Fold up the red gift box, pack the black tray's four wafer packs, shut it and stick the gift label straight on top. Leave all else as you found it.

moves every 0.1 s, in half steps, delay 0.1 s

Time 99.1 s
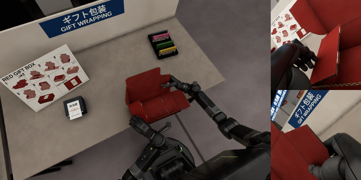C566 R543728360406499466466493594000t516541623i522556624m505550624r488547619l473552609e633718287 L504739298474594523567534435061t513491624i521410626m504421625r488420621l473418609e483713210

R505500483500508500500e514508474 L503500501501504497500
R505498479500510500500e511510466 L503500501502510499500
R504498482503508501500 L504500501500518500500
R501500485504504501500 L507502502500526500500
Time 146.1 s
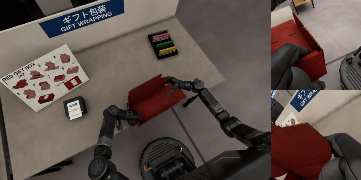C566 R545728354414513451450499587077t515500625i521592625m503592626r488595622l472595607e634716290 L502753300524592469408511462029t515474624i521429625m504431625r487431622l471430609e463685238

R488500519493502498500m501501500
R492500513i500501501 Li500503500
Ri500502501
R495502504499500498500m500501500 Li500504500
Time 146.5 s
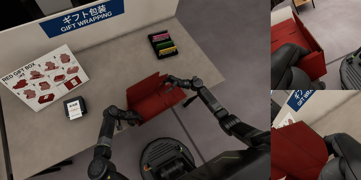C566 R544727356414512451451502587078t515500625i521593625m504593626r488595622l472595607e633715291 L502753299524592470408512462029t515474624i521430625m504431625r487431622l471430609e463685237

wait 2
Li499504499
R497500503
R494500502 Li500504499
Li500505499
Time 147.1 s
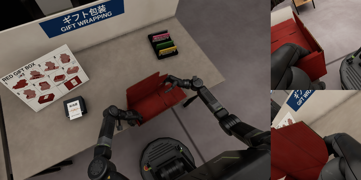C566 R544727356414513451451502587079t515500625i521594626m504594626r488595622l472595607e633715292 L502753300525592470408512461028t515474624i521431626m504432625r487431622l471430609e463685237

hold
hold
R508500512
R523496524t500501500i500499500m500497500r500498500l500498501e516490515
